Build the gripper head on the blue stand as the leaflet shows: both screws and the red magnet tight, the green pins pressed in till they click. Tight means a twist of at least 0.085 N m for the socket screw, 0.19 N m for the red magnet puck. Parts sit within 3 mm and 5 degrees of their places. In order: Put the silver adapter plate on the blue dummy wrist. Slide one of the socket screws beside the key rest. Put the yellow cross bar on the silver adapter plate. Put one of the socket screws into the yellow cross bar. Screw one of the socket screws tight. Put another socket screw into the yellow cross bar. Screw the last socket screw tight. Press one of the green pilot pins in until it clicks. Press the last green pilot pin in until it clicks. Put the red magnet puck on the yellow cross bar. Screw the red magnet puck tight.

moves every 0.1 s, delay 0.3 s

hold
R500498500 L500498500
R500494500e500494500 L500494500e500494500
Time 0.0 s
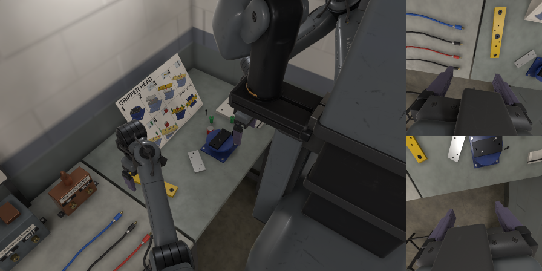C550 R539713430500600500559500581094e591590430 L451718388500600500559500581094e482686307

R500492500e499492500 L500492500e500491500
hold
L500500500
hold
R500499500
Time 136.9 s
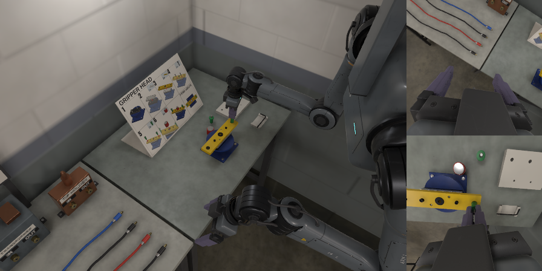C550 R534748488499600500536500593008e610694439 L501707341445583513524500597094e611690302

R500496500
R499485501
R493481505
R481490515
R472504524500500499500
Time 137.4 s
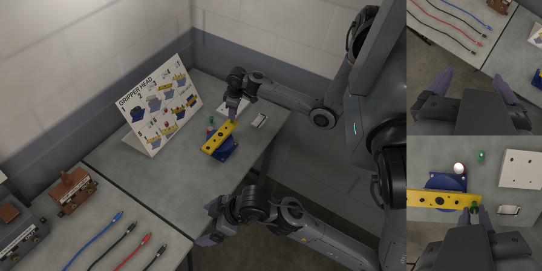C550 R534748488499600500536500593022e610694439 L501707341445583513524500597094e611690302

R469517527
R470527526
R471531524
R475529521
R483524515
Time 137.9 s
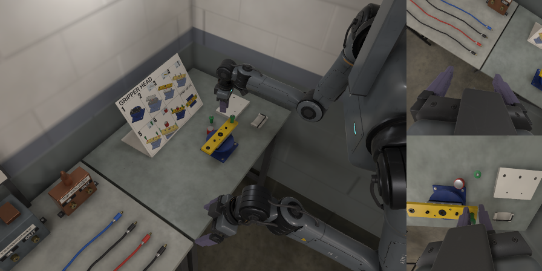C550 R522748499500600500536500593022e596690452 L501707341445583513524500597094e611690301

R491518507
R497509502
hold
hold
hold
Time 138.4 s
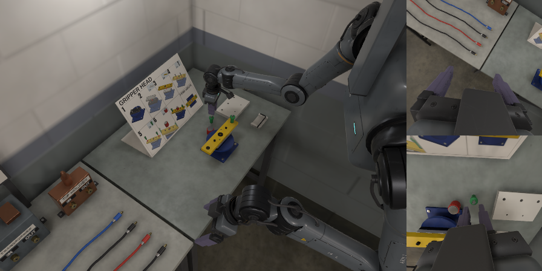C550 R512761507501600500536500593022e586685461 L501707341445583513524500597094e611690302

R498509500
R497517501
R498519501
R500517500
R500510500
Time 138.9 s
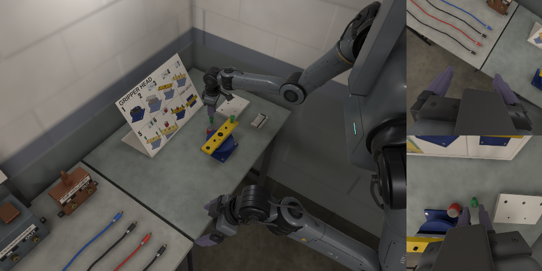C550 R511765508500600500536500593022e585684462 L501707341445583513524500597094e611690302

hold
hold
hold
R501500499500500500478
hold
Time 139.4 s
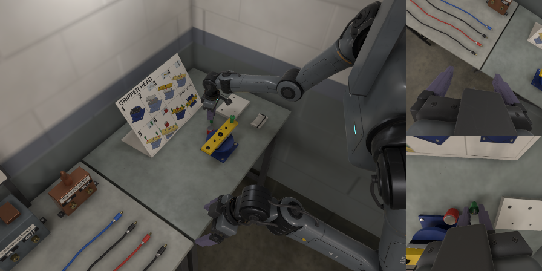C550 R511769508500600500536500593022e583682463 L501707341445583513524500597094e611690302

R500500500
hold
hold
hold
hold
hold
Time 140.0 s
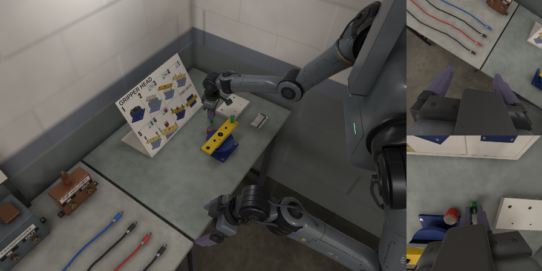C550 R511769508500600500536500593009e583682463 L501707341445583513524500597094e611690302

R500489500
R500477499
R500466496
R499458492
R498460480
R497468467
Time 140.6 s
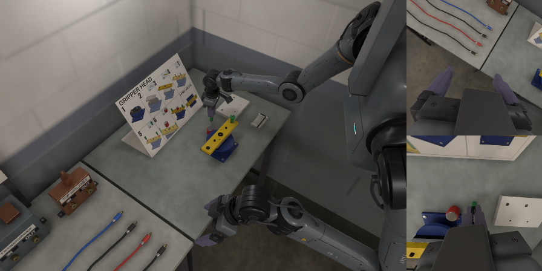C550 R511762507500600500536500593008e586685460 L501707341445583513524500597094e611690302

R497480457
R496489453
R496493451
R496494450499500500500
R496495450
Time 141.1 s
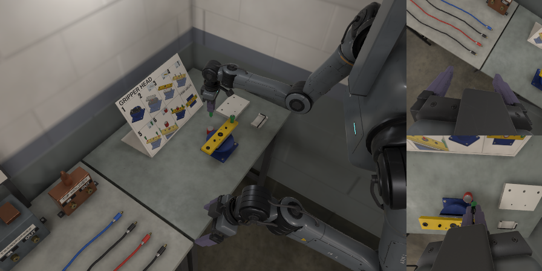C550 R510745491500600501536499593008e591689450 L501707341445583513524500597094e611690302

R496495451
R496496452
R496498454
R497502465
R498506479
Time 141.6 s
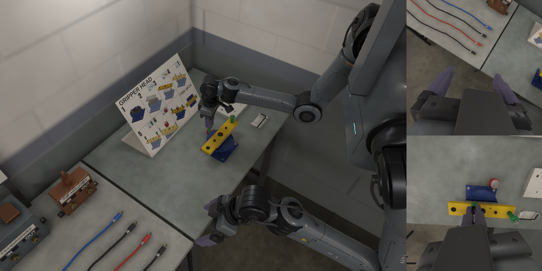C550 R507742464500600500536500593008e595691441 L501707341445583513524500597094e611690302

R499505490
hold
hold
hold
R500501500
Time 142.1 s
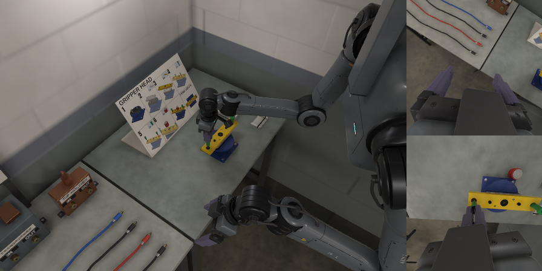C550 R506743450500600500536500593008e596692439 L501707341445583513524500597094e611690302

R500503501
R500504501
R500504501
R500504500
R500505500
R500504500
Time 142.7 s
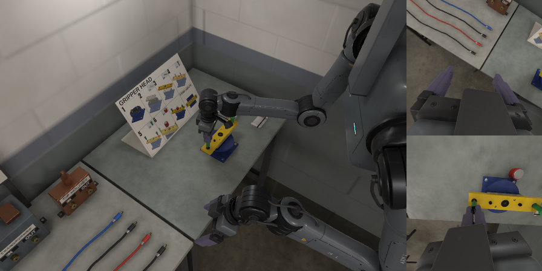C550 R506745450500600500536500593008e596692439 L501707341445583513524500597094e611690302

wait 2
R501502500
R501504500
R502506500
R502507500
R503508500
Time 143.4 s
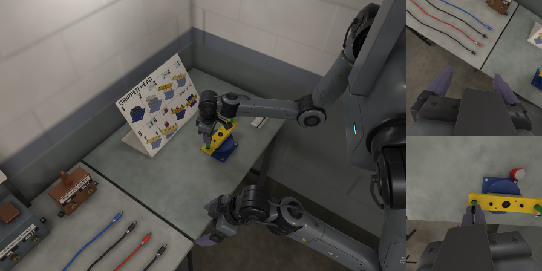C550 R506746450500600500536500593008e596692439 L501707341445583513524500597094e611690302

R504509499
R505510499
R505512499
R506512499
R506512499
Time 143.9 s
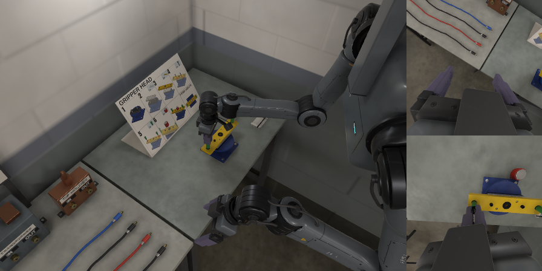C550 R506747450499600500536500593008e597692439 L500707341445582513524500597094e611690302

R507513499
R507513499
hold
hold
R505509499
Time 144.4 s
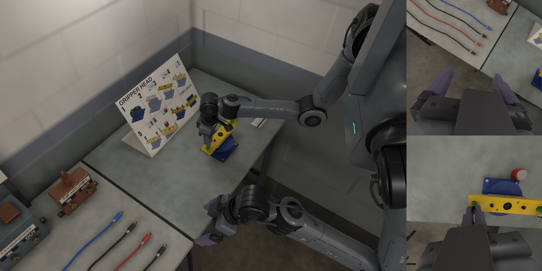C550 R506748450498600500536501593008e597692439 L500707341445582513524500597094e611690302

R503506500
R502502500
R500499500
R500498500
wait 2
R500500500500500500500
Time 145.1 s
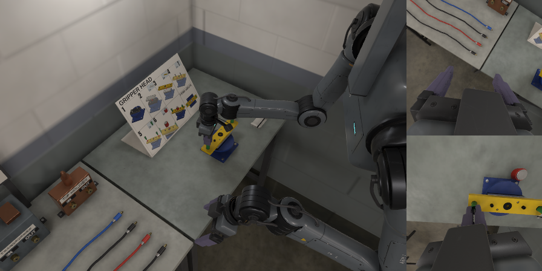C550 R506748450500600500536500593008e596692439 L501707341445583513524500597094e611691302

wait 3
R500500500500500500540
R500500500500500500540
R500500500500500500540
R500500500500500500540
R500500500500500500535
hold
hold
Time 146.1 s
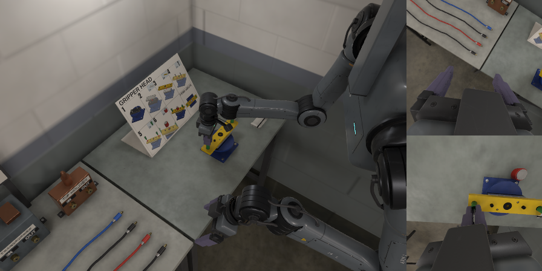C550 R506748450500600500536500593015e596692439 L501707341445583513524500597094e611690302

hold
R500496501
R500484502
R501479509500502500500
R502486526500508499500
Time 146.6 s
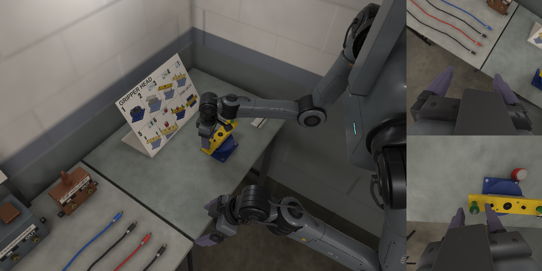C550 R506748450500600500536500593048e596692439 L501707341445583513524500597094e611690302

R504499540500513499500
R504512545500516500500
R505522545500518500500
R505525544500519500500
R504526543500518500500
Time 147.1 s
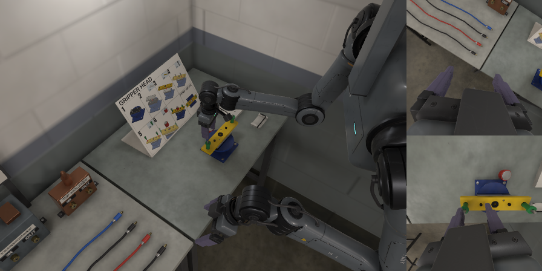C550 R507742461500600500546500589050e595691441 L501707341445583513524500597094e611690302

R503529541501516500500
R503531532501513500500
R502528518501507500500
R501520508500503501500
R500510502500501501500
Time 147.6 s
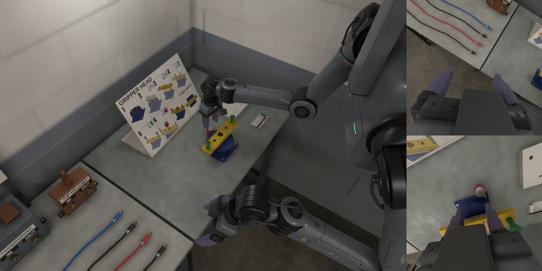C550 R510758487500600499575500567050e590689449 L501707341445583513524500597094e611690302

hold
hold
hold
R500511501
R499522501
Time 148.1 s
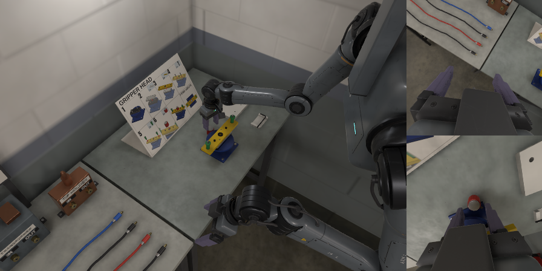C550 R510765490500600499578501563050e588688450 L501707341445583513524500597094e611690302

R499525500
R500522500
R500513500
hold
hold
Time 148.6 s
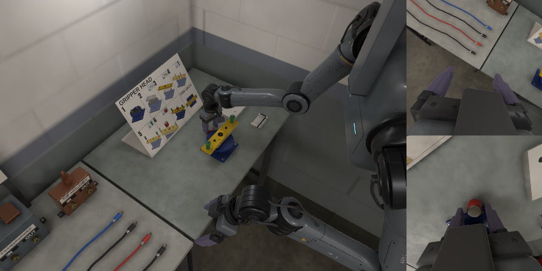C550 R510773490500600499578500563050e585687451 L501707341445583513524500597094e611690302

R500500500
R500501500500500500460
R500500500500500500460
R500499500500500500460
hold
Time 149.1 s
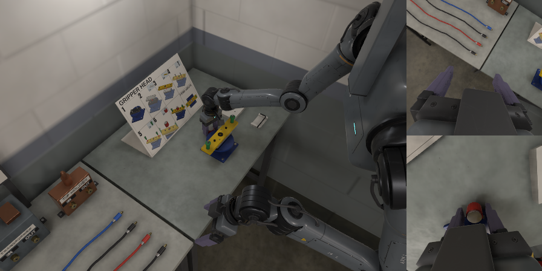C550 R510776490500600500578500563050e584686452 L501707341445583513524500597094e611690302

R500501500500500500460
R500501500500500500490
R500501500500500500490
R500501500500500500490
hold
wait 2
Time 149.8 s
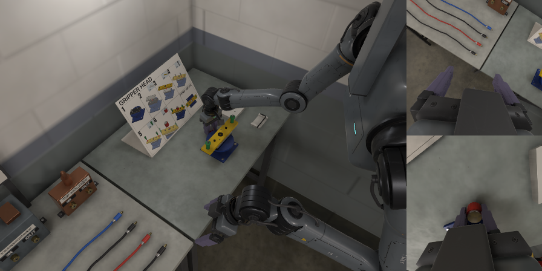C550 R510776490500600499578500563033e584686452 L501707341445583513524500597094e611690302

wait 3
R500489500
R500476500
R500463500
R499454500500498500500
R500457499500490499500
R501466498500480499500
R502477497500468500500
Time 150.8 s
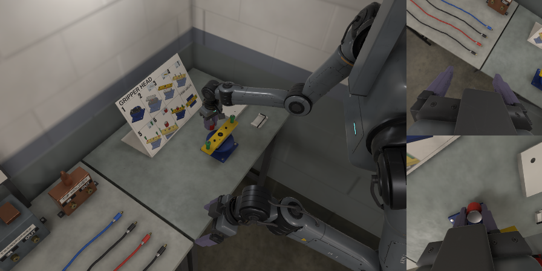C550 R510761490499600500577501564033e589689450 L501707341445583513524500597094e611691302

R502486495500459500500
R503493494500456500500
R503495494500456500500
R503496493500457500500
R503497493500457500500
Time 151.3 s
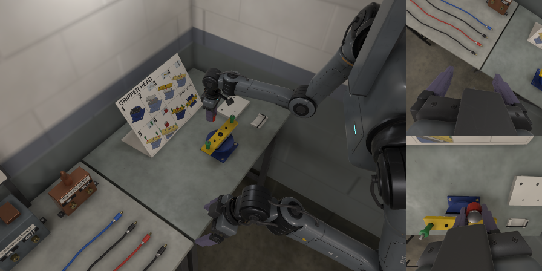C550 R511750488500600500524500597033e593690449 L501707341445583513524500597094e611690302

R503498493500456500500
R503499493500456500500
R503499494500457499500
R504499494500456499500
R503498494499456500500
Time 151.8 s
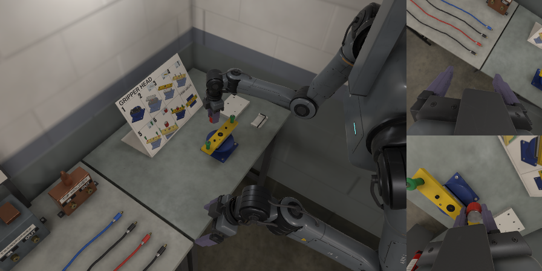C550 R513748484500600500443499582033e593690449 L501707341445583513524500597094e611690302

R503499493499457500500
R503499493500457500500
R503499493500457500500
R503499493500456500500
R503499493500456499500e498501495
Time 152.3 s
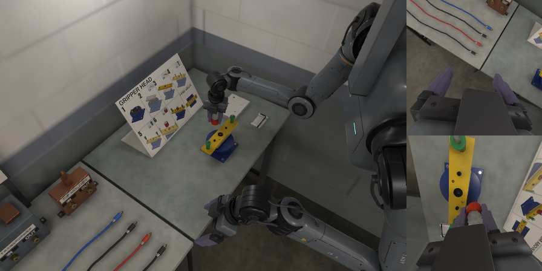C550 R515748480500600500401500511033e591689449 L501707341445583513524500597094e611690302

R504499493500457499500e501502491
R504499492499457500500e502503491
R504499493500456500500e504502492
R504499492500456500500e506503491
R505500490500457500500e506503490
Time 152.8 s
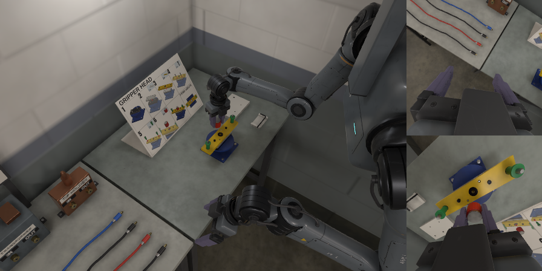C550 R517748476500600500426500432033e591690446 L501707341445583513524500597094e611691302

R505501489500460500500e504502492
R505504490500472500500e507502497
R504508491500485500500e510503501
R503506495500494500500e506502502
R501502499500498500500e502501500
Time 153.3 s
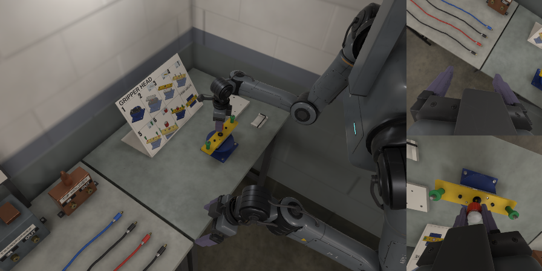C550 R519749470500600500491500400033e594691442 L501707341445583513524500597094e611690302

hold
hold
hold
R500501500
R500502500
R501504500
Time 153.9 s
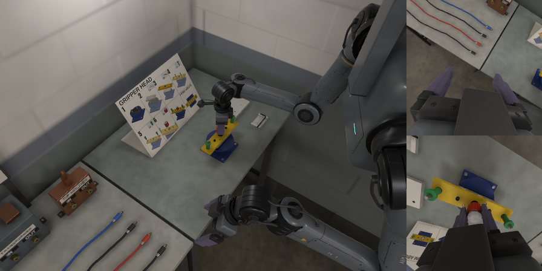C550 R520750469500600500497500400033e596692443 L501707341445583513524500597094e611691302

R500504500
R500504500
R500504500
hold
hold
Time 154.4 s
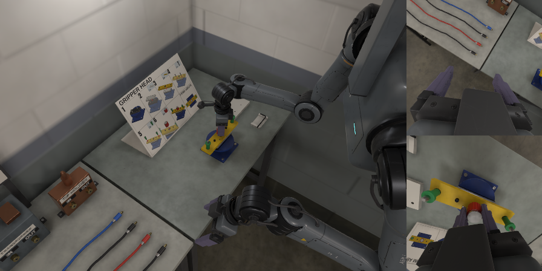C550 R520752469500600500497500400033e597692445 L501707341445583513524500597094e611691302

R499501500500522500500
R499501500500545500500
R499501500500552500500
R500501500500553500500
R500501500500553501500
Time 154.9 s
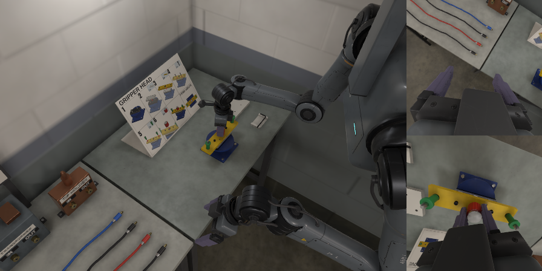C550 R520753469500600500474501403033e598692445 L501707341445583513524500597094e611691302

R500501500500553501500
R500501500500553500500
R500501500500553500500
R500501500500552501500
R500501500500552500500
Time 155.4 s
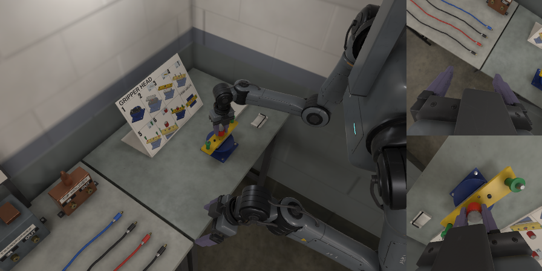C550 R520753469501600500405500470033e603693442 L501707341445583513524500597094e611691302

R500501500500553500500
R500501500501552500500
R500501500501552500500
R500501500501552500500
R500501500501552500500
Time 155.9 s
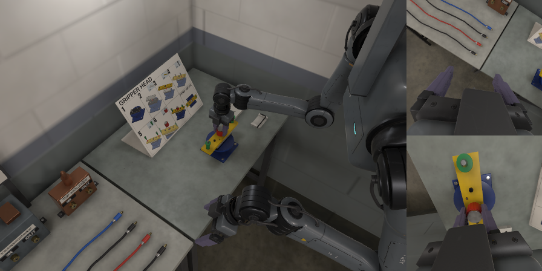C550 R520753469500600500424500565033e605694440 L501707341445583513524500597094e611691302

R500501500501552500500
R500501500501552500500
R501501500501552500500
R500501500500552500500
R500501499500552500500e489498502
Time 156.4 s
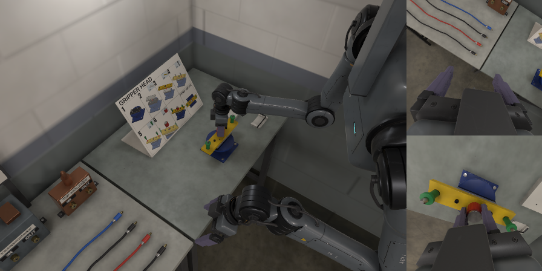C550 R520753469500600500525500597033e605694441 L501707341445583513524500597094e611691302

R500501499500551500500
R500501499500551499500
R500501499500552499500
R500501499500552500500
R500501499500551500500
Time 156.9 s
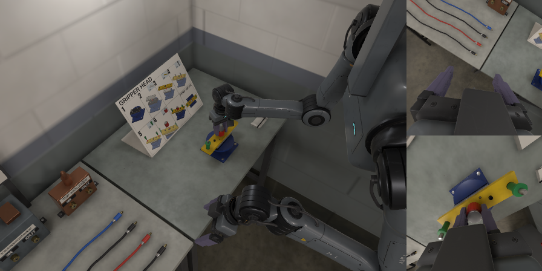C550 R520753469500600500595500531033e600693441 L501707341445583513524500597094e610691302

R500501499500552500500e490497498
R500501499500552500500e497498498
R500501499500552500500e500499499
R500501499500552500500e499500499
R500501499500551500500e499500500
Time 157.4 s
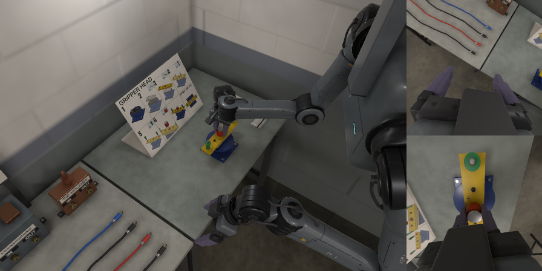C550 R520753469500600500583500444033e595692441 L501707341445583513524500597094e610691302

R499501499500551500500e501500499
R499501499500552500500e501500499
R499501499500552500500e499500499
R499501500500549500500e499500498
R499501500500530500500
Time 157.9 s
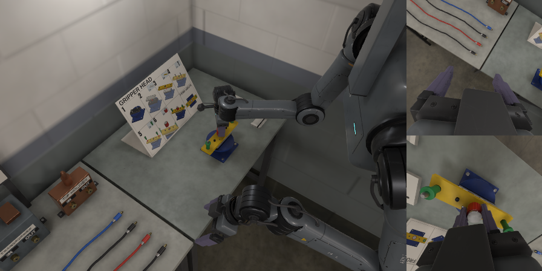C550 R520753469500600500498500400033e595691441 L501707341445583513524500597094e611691302

R499500500500510500500
hold
hold
R499501500500499500515
R499501500500499500510
